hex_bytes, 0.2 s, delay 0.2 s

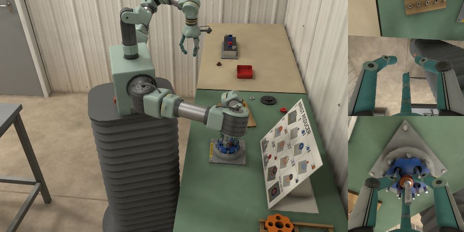R 220 1043 1216, 0 100 0, -100 0 -7, 33, tips 0 -23 146, 21 13 146, -22 12 146. L 66 769 1633, 0 100 0, 42 0 -91, 45, tips 0 31 147, 27 -15 147, -27 -15 147. Base. Camera 1965, -2 59 81, 100 4 0

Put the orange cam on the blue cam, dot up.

8018016DF800800800C1280080080080F80380C800800800805800802800800800AE6800800800800800800800800800800800800
